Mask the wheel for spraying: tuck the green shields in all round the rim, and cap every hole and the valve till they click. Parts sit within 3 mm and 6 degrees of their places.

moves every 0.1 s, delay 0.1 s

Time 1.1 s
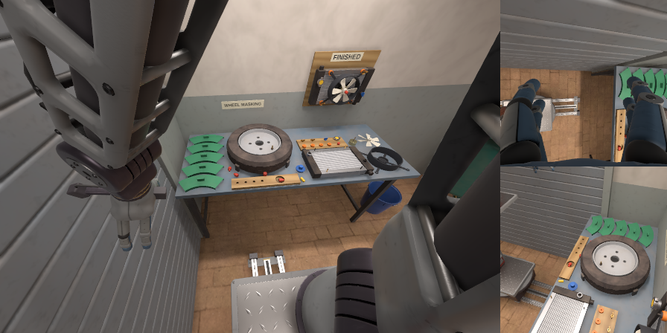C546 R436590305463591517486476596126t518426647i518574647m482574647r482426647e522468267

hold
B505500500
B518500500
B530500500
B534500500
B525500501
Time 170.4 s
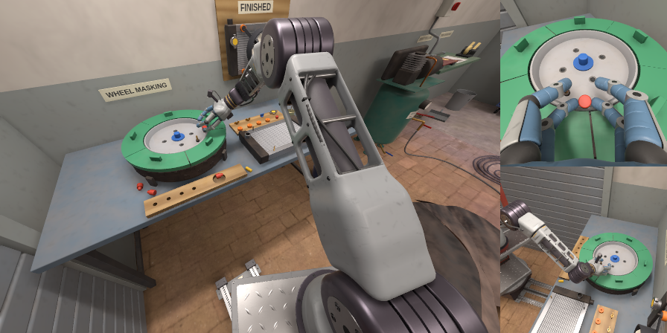C546 R449601419420559490487500599033t518475647i518525647m482519648r482484647e521519346

R493497499
R486494497500501500500
R477494489500505500500
R470497482500509500500
R460499474500512500500
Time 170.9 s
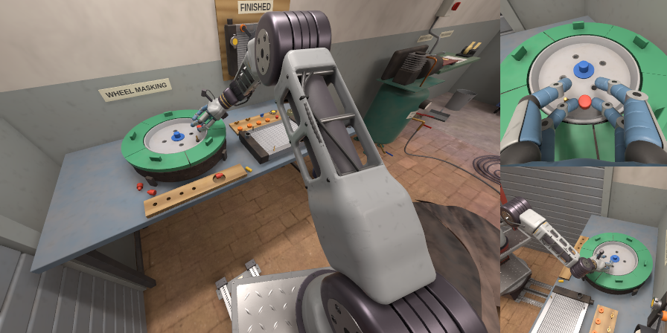C546 R442599416420559493492500600033t518475647i518525647m482519648r482484647e519517344

R456502472500513500500
R459504473500511500500
R467507478500507500500
R477506484500504500500
R485505490
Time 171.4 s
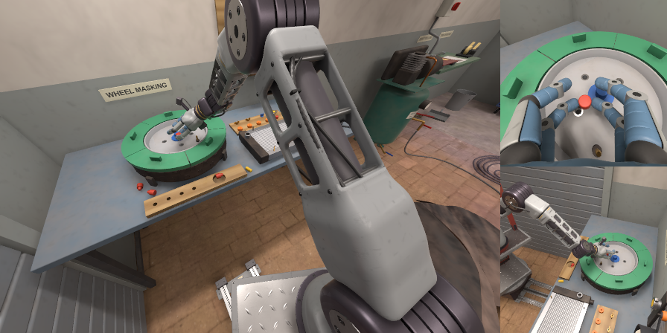C546 R422601404419559508510500600033t518475647i518525647m482519648r482484647e508508333

R492503496
hold
R500500500
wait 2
R507501498501500498500
R513503497501500496500
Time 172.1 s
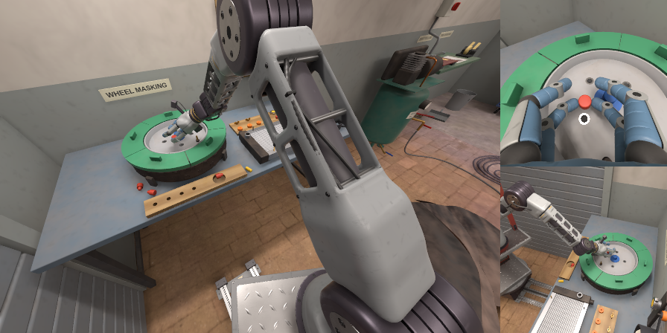C546 R419602402420559508510500599033t518475647i518525647m482519648r482484647e506507331

R513504497501500496500
R509505498500500497500
R505506498
R502508500
R500506500
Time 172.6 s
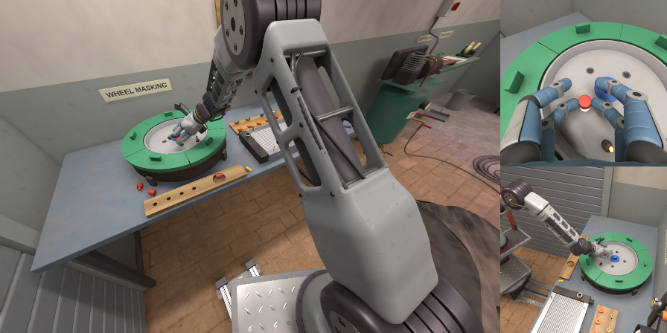C546 R424604401423563509511499599033t518475647i518525647m482519648r482484647e507506330

hold
hold
Rm500508500r500486500
Rm500513500r500484499
Rm500515500r500484499
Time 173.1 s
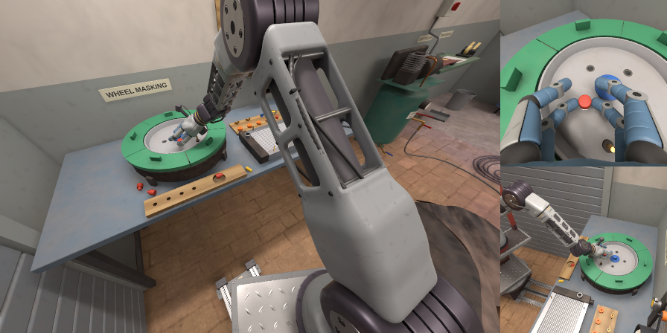C546 R424606401423563509510499599033t518475647i518525647m482522647r482480647e507506331

Rm500504500r500494500
Rm500497499r500501500
Rr500504501
Rr500504500
hold
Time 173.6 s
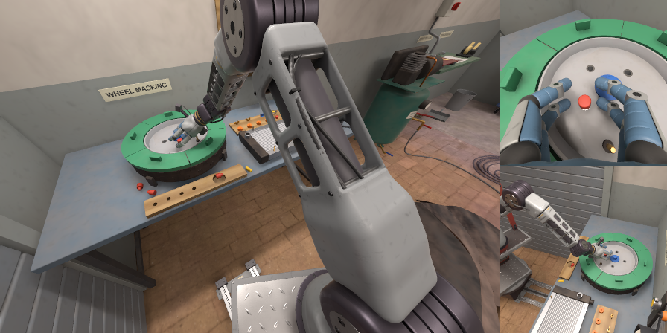C546 R424606401423563509510499599033t518475647i518525647m482528647r482471646e507506331

hold
R499499500500500497500r500501500
R498498500500499494500
R498497500499499493500
R498498501499499493500
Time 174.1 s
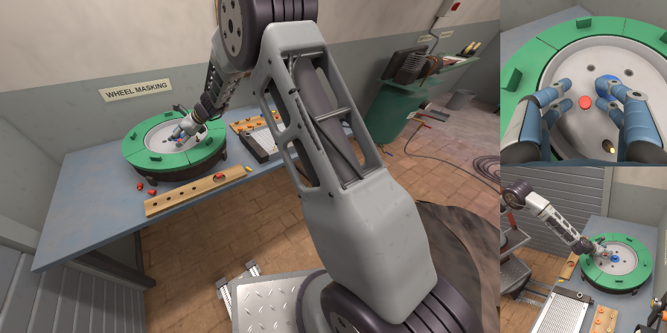C546 R424605401427568508509499600033t518475647i518525647m482527647r482474646e506506330

R498498501499499492500
R498498500499499492500
R498497500499500492500
R498497500499500492500
R498497500499499492500
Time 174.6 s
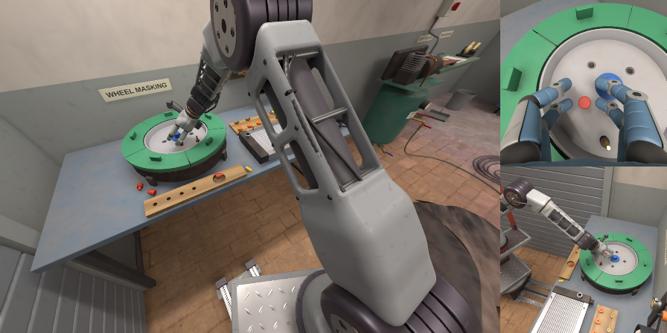C546 R423604401436576506508499600033t518475647i518525647m482527647r482474646e504506329

R498498501499499492500
R497498500499499492500
R497498500499499491500
R498497501499499491500
R498497501499500491500
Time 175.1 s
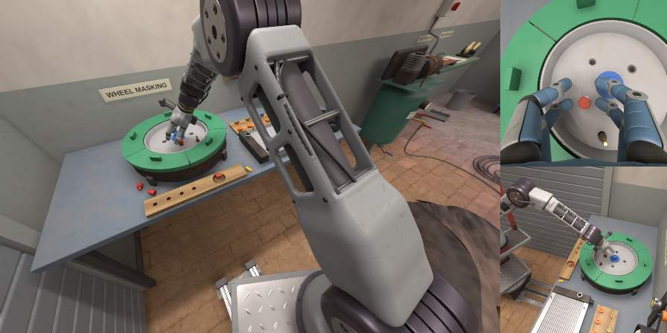C546 R422603401448585504507500600033t518475647i518525647m482527647r482474646e501507328

R498498500500500492500
R498498500500499493500
hold
hold
hold
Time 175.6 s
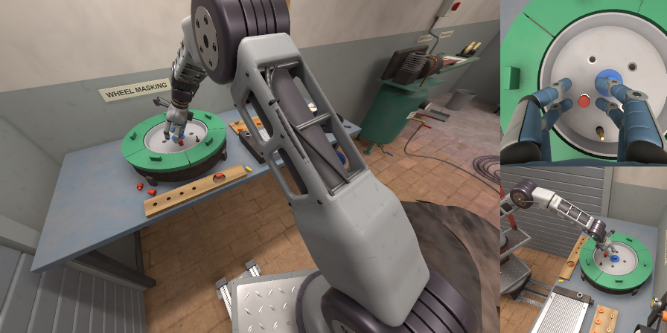C546 R422602402458591503506500600033t518475647i518525647m482527647r482474646e498509328

hold
Rm500485501r500515501
hold
Rm500484500r500516500
Rm500490499
Rr500505499
hold
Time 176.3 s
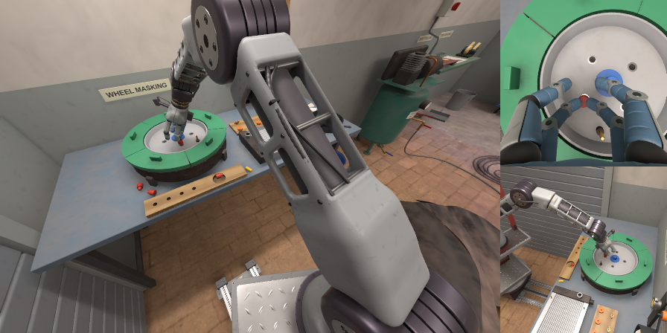C546 R422602402457590503506500600033t518475647i518525647m482510647r482490647e498509328

hold
hold
hold
hold
hold
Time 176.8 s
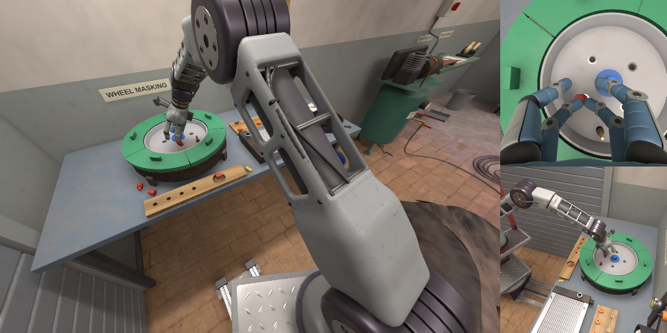C546 R422602402457590503506500600033t518475647i518525647m482508647r482492647e498509328

hold
R499500497
R498499494
R498501494
R499504498
hold
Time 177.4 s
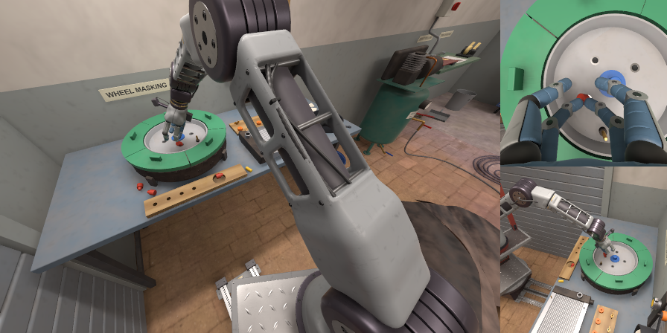C546 R421602400457590503506500600033t518475647i518525647m482508647r482492647e497508327

R500502501
R500500502
R500501504
R501501505
R501501505
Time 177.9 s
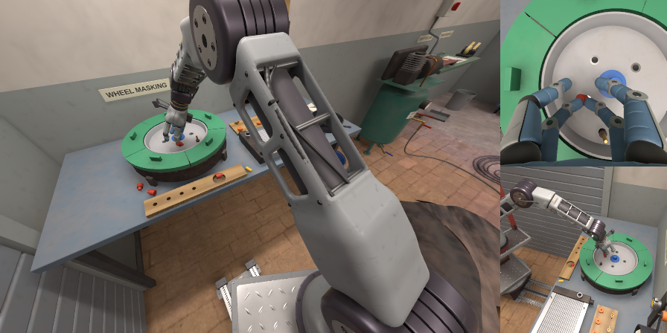C546 R421603401457590503506500600033t518475647i518525647m482508647r482492647e497509328

R501501503
Rr500502500
hold
Rr500503500
R500502501
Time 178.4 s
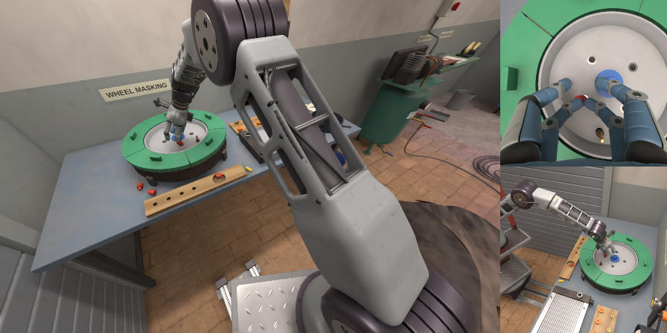C546 R422603402458590502506500600033t518475647i518525647m482508647r482492647e497510328

R500502502
R501502504
R501502505r500501500
R501503505
Rr500498500
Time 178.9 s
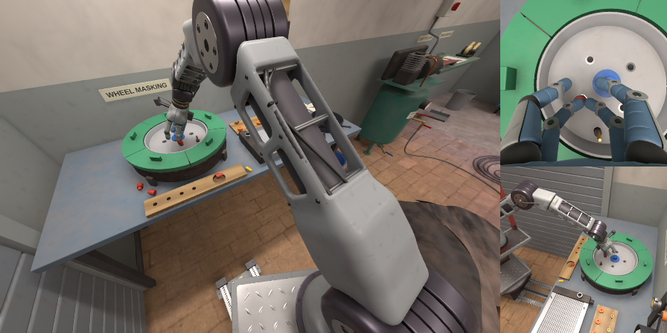C546 R422603403458590503506500600033t518475647i518525647m482508647r482494646e497511329

Rr500496501
Rr500493502
Rr500492503
Rr500491504
Rr500491504
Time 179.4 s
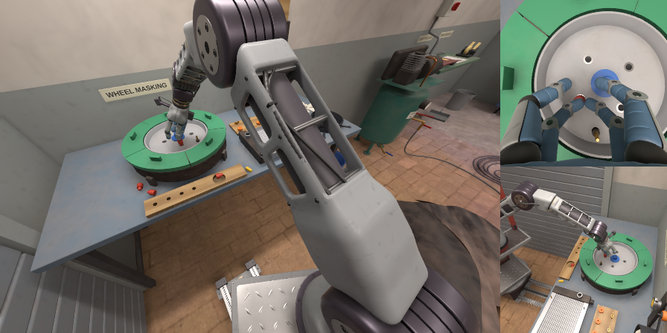C546 R422603404458591503506500600033t518475647i518525647m482509647r482492646e497511329

Rr500492504
Rr500495503
Rr500500502
Rr500506499
Rr500508498
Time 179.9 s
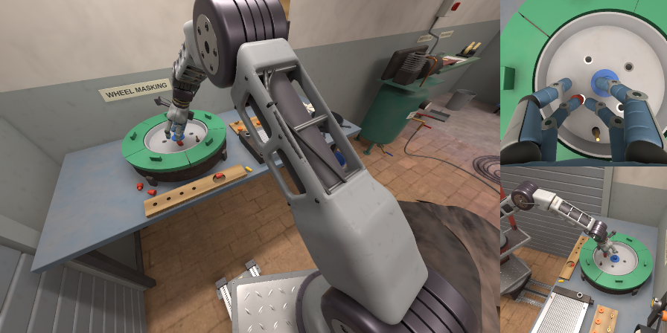C546 R422603404458591502506500600033t518475647i518525647m482508647r482486649e497511329

R500504502
R500504503
R500503502
R500501501
R500499500
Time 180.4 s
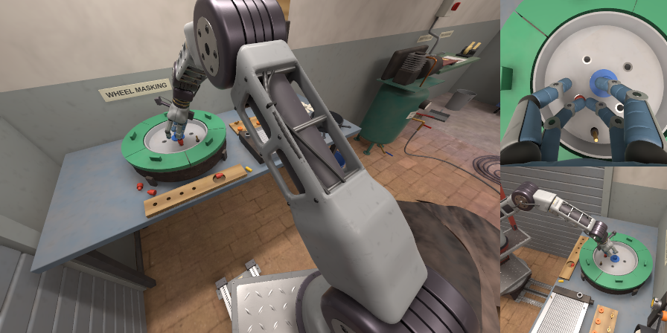C546 R422603404458591503506500600033t518475647i518525647m482509647r482496646e497512330

R500498500
R500497496
R499499492
R499500492
R499503497
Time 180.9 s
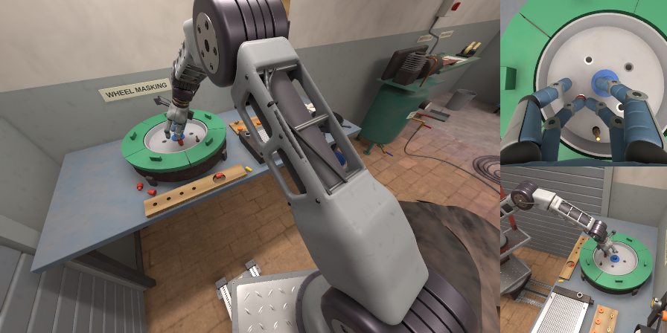C546 R422602403457590503506500600033t518475647i518525647m482509647r482494647e497510329

R500503500
R500503500m500498499
R500503500m500497498
Rm500496498
Rm500497499
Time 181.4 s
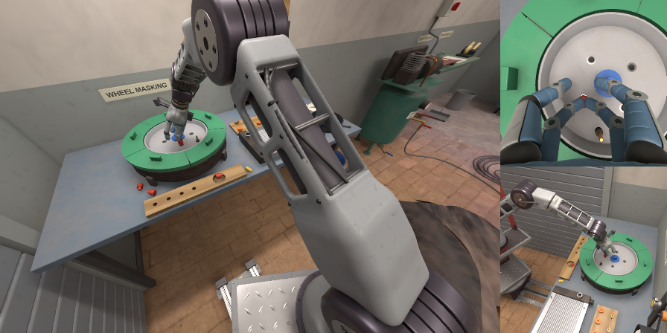C546 R422603402457590503506500600033t518475647i518525647m482508646r482495646e497510328

Rm500499500
hold
Rm500499500
Rm500499500
R500503500
R500505500
R500506500
R500506500
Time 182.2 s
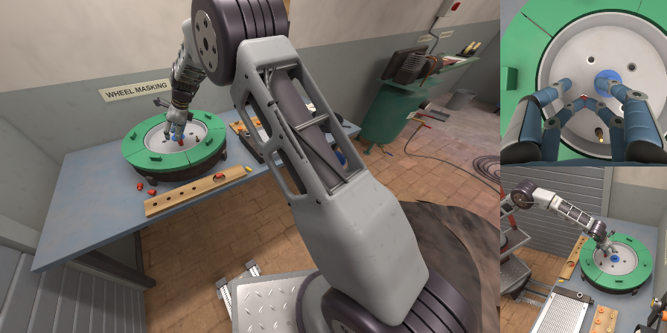C546 R422603402457590503506500600033t518475647i518525647m482509647r482495646e497510328

R500506499m500497499
R500506499
Rm500495498
Rm500494497
Rm500493497
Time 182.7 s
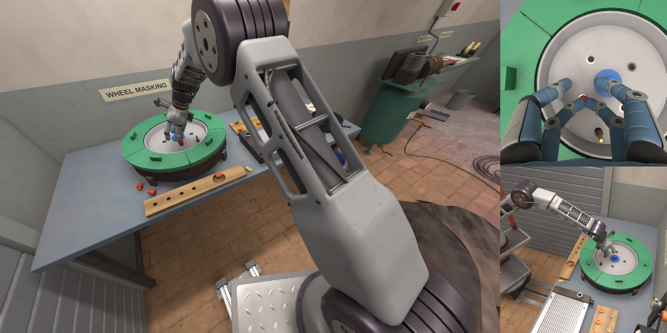C546 R422603402458590503506499600033t518475647i518525647m482509647r482496646e497510329

Rm500499500
R499506498
R499507497
R499508497
Rm500496499
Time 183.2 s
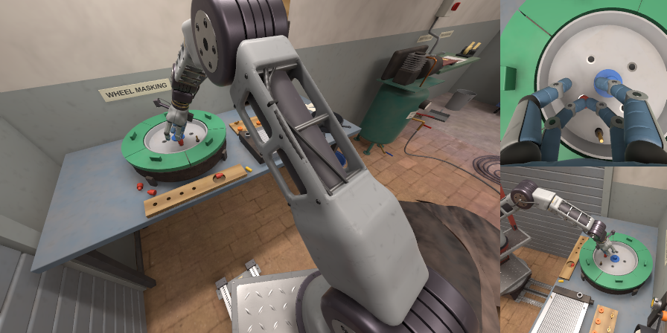C546 R422604402458591503506499600033t518475647i518525647m482510647r482497646e497510328

Rm500495499
Rm500493499
Rm500492499
Rm500491498
R500507498
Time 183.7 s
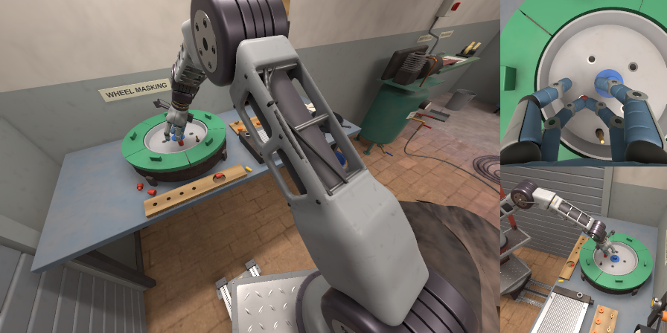C546 R421604402458591503506499600033t518475647i518525647m482508647r482495646e497510328

R500508497
R500509497
R500510497
R500511498
R500513498
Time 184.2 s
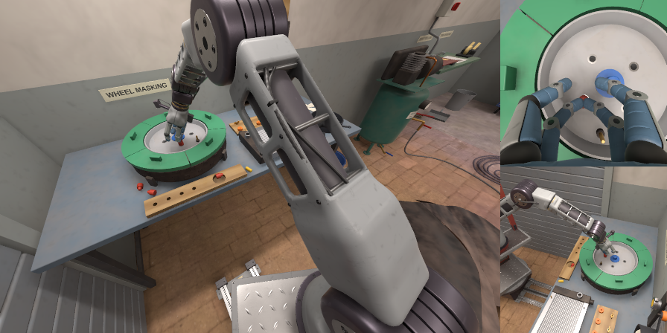C546 R422604402458590503506499600033t518475647i518525647m482506646r482493647e497510328

Rm500503500
Rm500505501
Rm500508502
Rm500508503
Rm500509504
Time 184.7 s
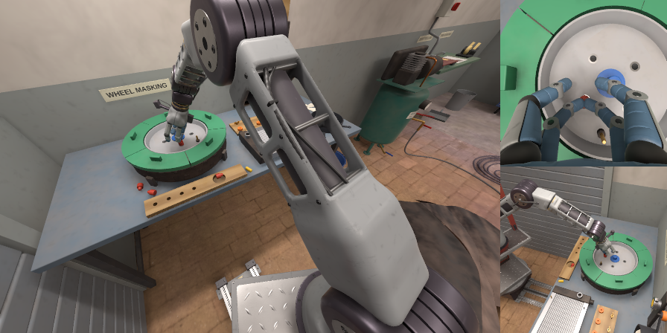C546 R422604401458591503506499600033t518475647i518525647m482507645r482494646e497510328

R499512500499500500500m500509505
R499512501m500506505
R499512501
R499513501
R499514500
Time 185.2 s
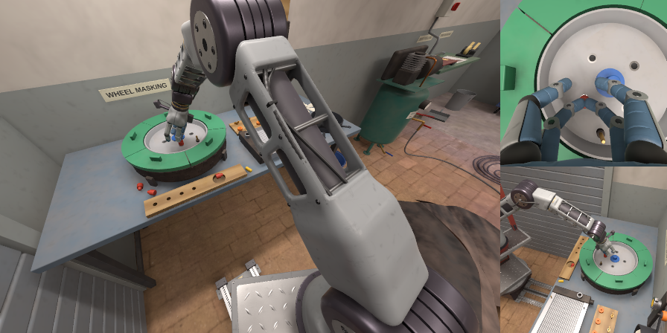C546 R422604402458591503506499600033t518475647i518525647m482508646r482495646e497510329

R499515499
R499514499m500499500
hold
Rm500500499
hold
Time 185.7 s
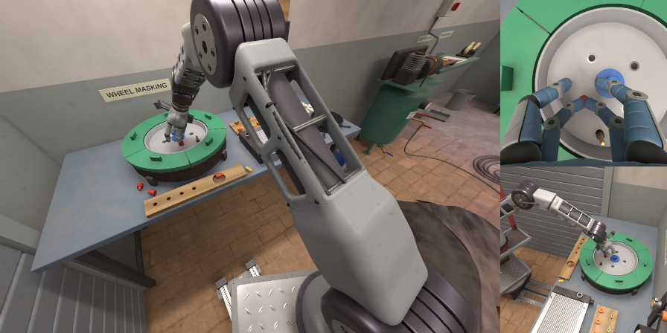C546 R421605402458591503506499600033t518475647i518525647m482508646r482495646e497511329

hold
R500512499m500500501
R500514499
R500515499
R500517499
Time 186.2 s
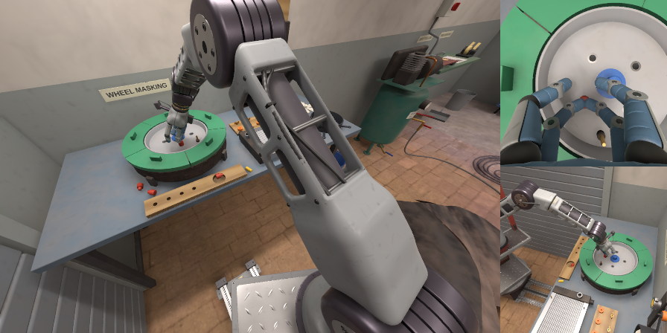C546 R421606402458591503506499600033t518475647i518525647m482508645r482495645e496511329

Rm500499502
Rm500499503
Rm500498504
R500517499
Rm500500504
Rm500503503
hold
R500513498
R500507499
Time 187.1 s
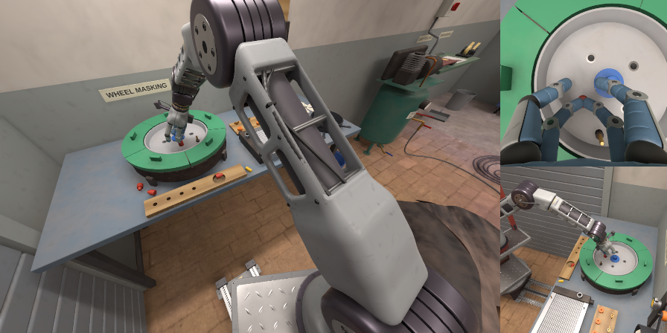C546 R421605402458591504506499600033t518475647i518525647m482505647r482493647e497511329

R500500499
R500493500m500504499
R500492501m500506497
R500495501m500502497
Rm500500499
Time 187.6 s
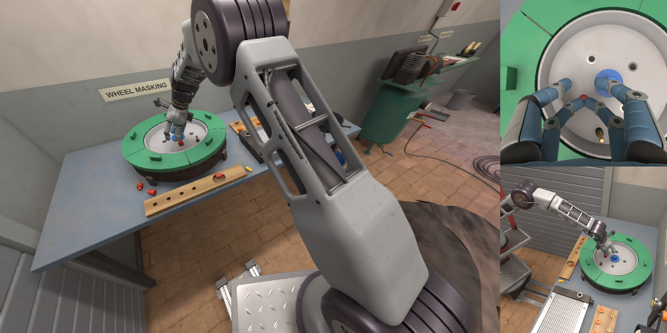C546 R422603402458591502506500600033t518475647i518525647m482510646r482494647e497510328

Rm500498501
Rt500505500i500495500m500504501r500495500
R497496496500499499500t500501500i500499500m500514501r500482500
R492490490500498498500t500497500i500503500m500517500r500479500
R484486479500495496500t500492500i500508500m500517500r500480500
R476487468499492494500
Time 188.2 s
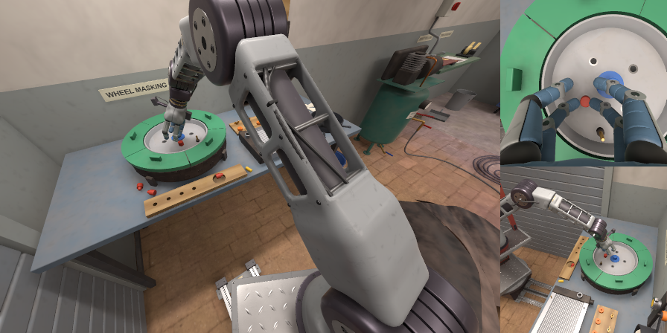C546 R420601400459591502504500600031t518476647i518523647m482519647r482482647e497509327

R469489457500490492500i500504500
R465491451500489491500
R463494447500489491500
R463499447500489490500
R464500446501489490500
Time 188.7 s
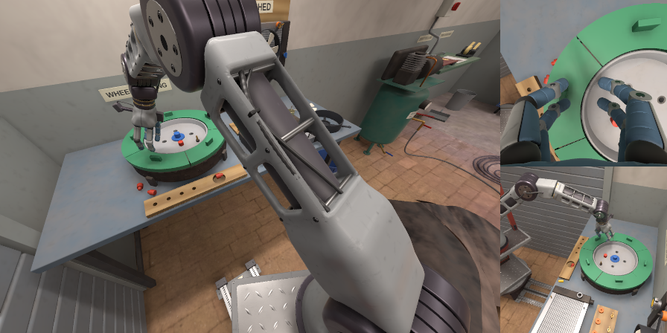C546 R405596378472596496487501599044t518470647i518530647m482530647r482470647e486508317

R464502446502489490500
R465509448503490490500
R467521453503490490500
R477535469503490490500
R489548488504491491500
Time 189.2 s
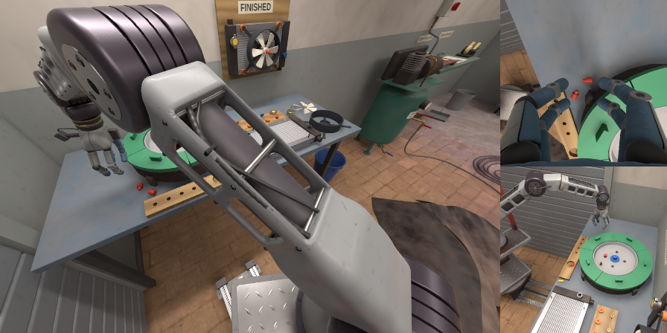C546 R385601349493600496467501594044t518470647i518530647m482530647r482470647e467519303

R499550502504492492500
R502542507503494494500
R503531508503496496500
R503522506502497497500
R502511502
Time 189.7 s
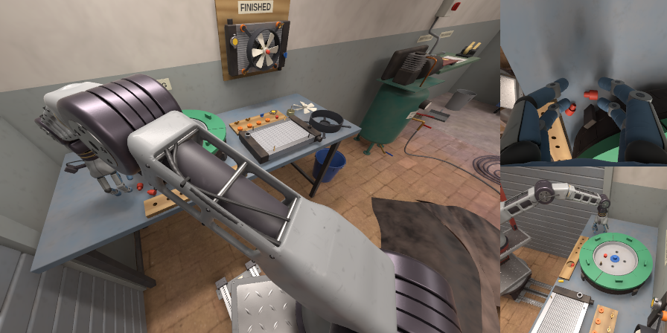C546 R385623350505600502456500590044t518470647i518530647m482530647r482470647e460532305

hold
hold
hold
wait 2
R501505506500499500500
R502510510
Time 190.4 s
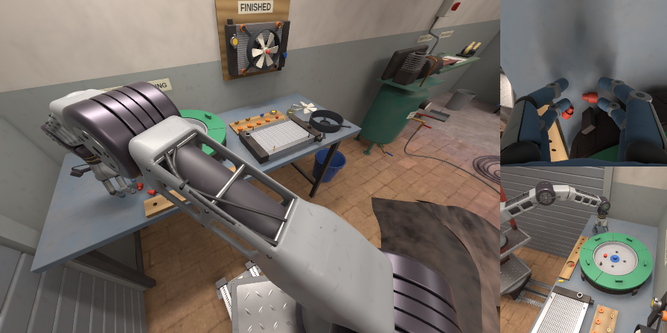C546 R385625351506600503456500590044t518470647i518530647m482530647r482470647e460532305

R502513510
R501512506
R501511503
R500510501
R500506500
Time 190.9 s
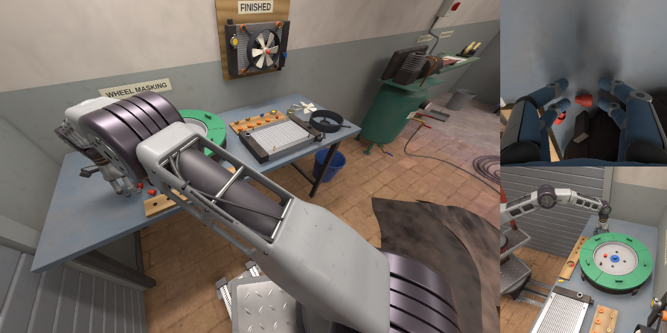C546 R386630354506600503455500589044t518470647i518530647m482530647r482470647e459537307

hold
hold
hold
Rm500493500r500508500
Rm500492499r500509499
Rm500490498r500510498
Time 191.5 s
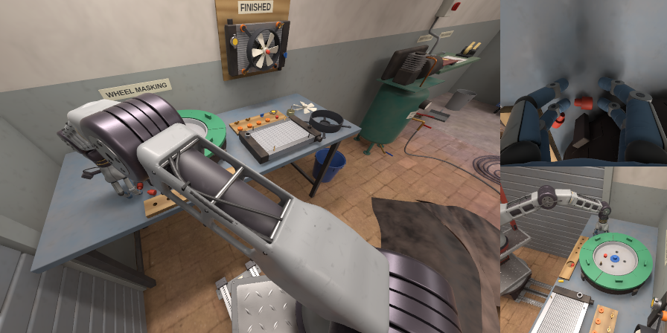C546 R386632354506600503455500589044t518470647i518530647m482527647r482473647e459538308

Rm500490497r500510497
Rm500490497r500510497
Rm500490497r500510497
Rr500510497
Rm500490497
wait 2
R499493499
